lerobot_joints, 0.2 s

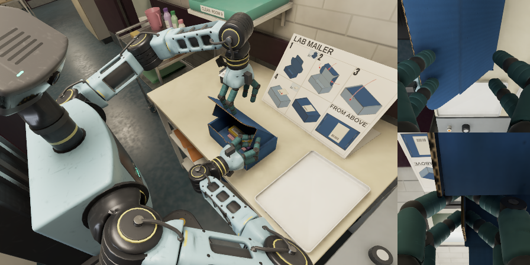R joints 57 41 -102 127 -39 -93 12, 487 -103 114, 100 -2 -4, 2 100 2, 0, tips 19 -7 130, 19 5 131, -19 7 130, -19 -6 130. L joints 104 6 -85 68 -80 101 64, 496 -19 235, 1 0 -100, 100 0 1, 61, tips 18 39 131, 19 -38 131, -19 -38 131, -19 39 131. Torso joints 635. Base. Camera 162 -411 673, 27 63 -73, 81 -56 -17
{"right_j1.pos": 56.8, "right_j2.pos": 40.9, "right_j3.pos": -102.5, "right_j4.pos": 126.6, "right_j5.pos": -38.7, "right_j6.pos": -93.1, "right_j7.pos": 11.5, "right_grip.pos": 0, "right_thumb_x.pos": 18.9, "right_thumb_y.pos": -7.0, "right_thumb_z.pos": 130.1, "right_index_x.pos": 18.6, "right_index_y.pos": 5.5, "right_index_z.pos": 130.6, "right_middle_x.pos": -18.6, "right_middle_y.pos": 6.5, "right_middle_z.pos": 130.3, "right_ring_x.pos": -18.6, "right_ring_y.pos": -5.8, "right_ring_z.pos": 130.3, "left_j1.pos": 103.9, "left_j2.pos": 5.8, "left_j3.pos": -84.6, "left_j4.pos": 68.4, "left_j5.pos": -80.1, "left_j6.pos": 101.1, "left_j7.pos": 64.1, "left_grip.pos": 54, "left_thumb_x.pos": 18.4, "left_thumb_y.pos": 38.7, "left_thumb_z.pos": 131.2, "left_index_x.pos": 18.6, "left_index_y.pos": -38.3, "left_index_z.pos": 131.0, "left_middle_x.pos": -18.6, "left_middle_y.pos": -38.4, "left_middle_z.pos": 131.0, "left_ring_x.pos": -18.6, "left_ring_y.pos": 38.7, "left_ring_z.pos": 130.9, "t1.pos": 635.1, "forward.pos": 0.0, "left.pos": 0.0, "turn_left.pos": 0.0}

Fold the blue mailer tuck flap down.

{"right_j1.pos": 56.8, "right_j2.pos": 40.9, "right_j3.pos": -102.4, "right_j4.pos": 126.6, "right_j5.pos": -38.7, "right_j6.pos": -93.2, "right_j7.pos": 11.7, "right_grip.pos": 0, "right_thumb_x.pos": 19.3, "right_thumb_y.pos": 15.0, "right_thumb_z.pos": 117.1, "right_index_x.pos": 17.6, "right_index_y.pos": -26.5, "right_index_z.pos": 107.6, "right_middle_x.pos": -19.6, "right_middle_y.pos": -26.5, "right_middle_z.pos": 106.3, "right_ring_x.pos": -19.6, "right_ring_y.pos": 26.1, "right_ring_z.pos": 106.3, "left_j1.pos": 103.1, "left_j2.pos": 8.6, "left_j3.pos": -84.9, "left_j4.pos": 75.9, "left_j5.pos": -80.9, "left_j6.pos": 99.3, "left_j7.pos": 68.5, "left_grip.pos": 55, "left_thumb_x.pos": 18.4, "left_thumb_y.pos": 38.6, "left_thumb_z.pos": 131.3, "left_index_x.pos": 18.6, "left_index_y.pos": -39.4, "left_index_z.pos": 130.9, "left_middle_x.pos": -18.6, "left_middle_y.pos": -39.1, "left_middle_z.pos": 131.1, "left_ring_x.pos": -18.6, "left_ring_y.pos": 38.1, "left_ring_z.pos": 130.8, "t1.pos": 635.1, "forward.pos": 0.0, "left.pos": 0.1, "turn_left.pos": 0.0}
